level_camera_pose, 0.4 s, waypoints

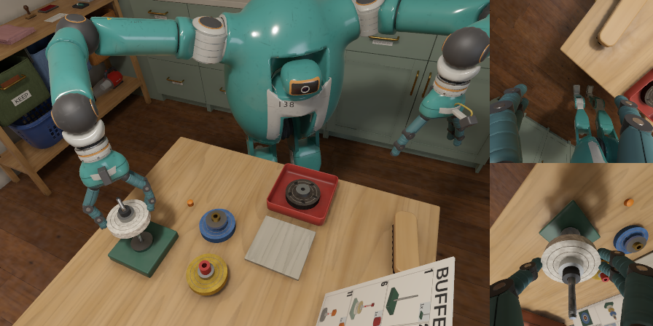R -299 553 423, 12 97 -21, 89 -1 46, 82, tips 0 -51 146, 12 46 147, -12 49 147. L 380 540 569, 0 100 0, -98 0 -22, 126, tips 0 75 145, 12 -74 147, -12 -74 147. Base. Camera 690, -6 71 71, 100 8 0
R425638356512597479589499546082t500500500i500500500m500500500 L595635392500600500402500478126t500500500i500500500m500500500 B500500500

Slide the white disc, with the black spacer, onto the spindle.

R425654356512597479589499546067t500506500i500497500m500493500 L595635392500600499402500478126
